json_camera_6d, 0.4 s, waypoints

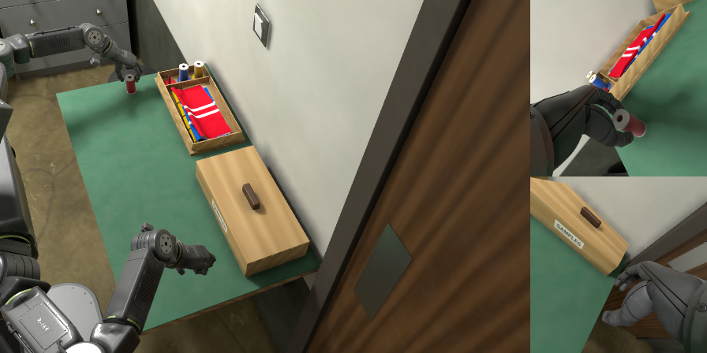R -174 223 1320, -11 62 78, 91 -26 33, 45, tips 13 11 104, 20 68 105, 5 68 106, -8 34 55, -18 33 50. L -462 -335 1846, -6 62 78, -98 10 -15, 33, tips 13 -15 105, 20 -62 106, 5 -59 106, -9 -34 55, -18 -33 50. Base. Camera 1335, 11 -62 -78
{"right": {"position": [-0.174, 0.223, 1.320], "rotation": [-0.405, -0.742, 0.534, 0.908, -0.256, 0.333], "gripper": 0.045, "thumb": [0.013, 0.011, 0.104], "index": [0.020, 0.068, 0.105], "middle": [0.005, 0.068, 0.106], "ring": [-0.008, 0.034, 0.055], "little": [-0.018, 0.033, 0.050]}, "left": {"position": [-0.462, -0.335, 1.846], "rotation": [0.166, 0.781, -0.603, -0.984, 0.095, -0.148], "gripper": 0.033, "thumb": [0.013, -0.015, 0.105], "index": [0.020, -0.062, 0.106], "middle": [0.005, -0.059, 0.106], "ring": [-0.009, -0.034, 0.055], "little": [-0.018, -0.033, 0.050]}, "base": [0.000, 0.000, 0.000]}

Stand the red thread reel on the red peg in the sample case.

{"right": {"position": [-0.174, 0.221, 1.320], "rotation": [-0.403, -0.742, 0.536, 0.910, -0.258, 0.325], "gripper": 0.046, "thumb": [0.012, 0.010, 0.104], "index": [0.020, 0.068, 0.105], "middle": [0.005, 0.068, 0.106], "ring": [-0.008, 0.034, 0.055], "little": [-0.018, 0.033, 0.049]}, "left": {"position": [-0.463, -0.334, 1.846], "rotation": [0.159, 0.782, -0.603, -0.986, 0.091, -0.141], "gripper": 0.012, "thumb": [0.013, -0.021, 0.104], "index": [0.020, -0.055, 0.105], "middle": [0.005, -0.053, 0.105], "ring": [-0.009, -0.034, 0.054], "little": [-0.018, -0.034, 0.049]}, "base": [0.000, 0.000, 0.000]}
